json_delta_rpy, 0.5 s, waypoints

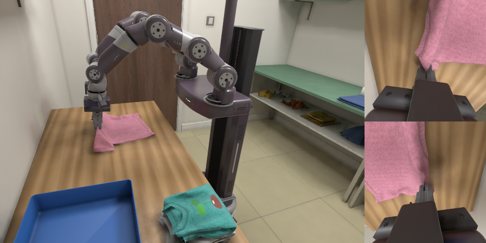R 561 -99 882, 8 1 -100, 100 0 8, 3. L 564 94 882, 9 -1 -100, -100 1 -9, 6. Base. Camera 552 955 1326, -35 -82 -45, -93 36 5

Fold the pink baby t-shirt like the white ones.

{"right": {"position": {"x": 11.3, "y": -5.0, "z": -24.4}, "rotation": {"roll": 0.2, "pitch": 1.1, "yaw": -2.1}}, "left": {"position": {"x": 20.4, "y": -4.0, "z": -25.8}, "rotation": {"roll": 0.0, "pitch": -0.5, "yaw": -2.1}, "grip": 0.05}}
